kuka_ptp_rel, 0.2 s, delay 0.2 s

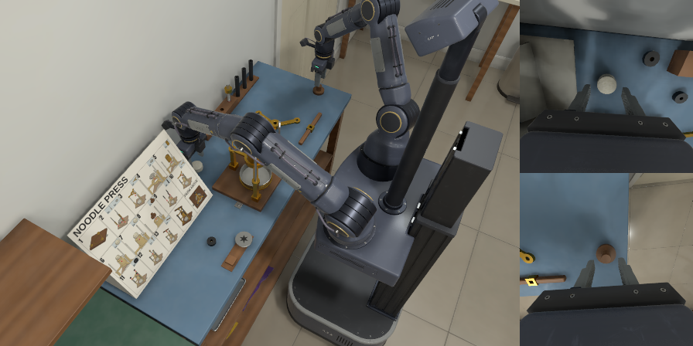R joints 11 30 -26 97 -6 45 -29, 420 -438 867, 0 0 -100, 0 -100 0, 44. L joints -10 64 -7 53 -15 66 13, 638 139 856, -1 0 -100, 0 -100 0, 58. Torso joints 498. Base. Camera -28 857 2077, 29 -51 -81, -87 -48 -1

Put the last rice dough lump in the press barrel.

L: PTP_REL {A1 0.24, A2 0.65, A3 0.01, A4 0.12, A5 -0.08, A6 -0.75, A7 -0.19}
